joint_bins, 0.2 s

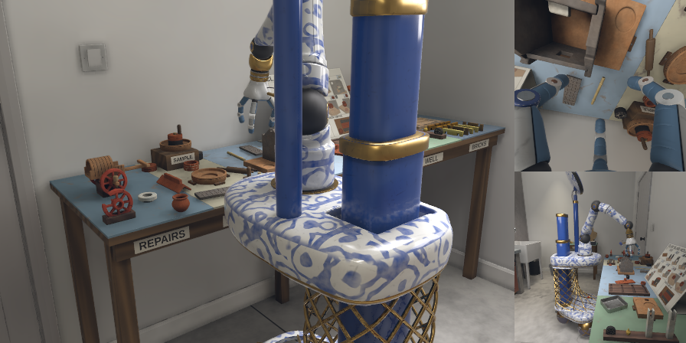R joints 48 25 29 104 -10 44 -89, 511 -188 137, 19 1 -98, 29 96 7, 95, tips 0 -59 147, 46 26 147, -47 27 147. Torso joints 435. Base. Camera -728 720 442, 77 -57 -29, -60 -80 -3

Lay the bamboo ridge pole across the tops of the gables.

101 161 122 86 110 155 135 137 128 132 128 124 125 126 133 125 127 128 128 128 128
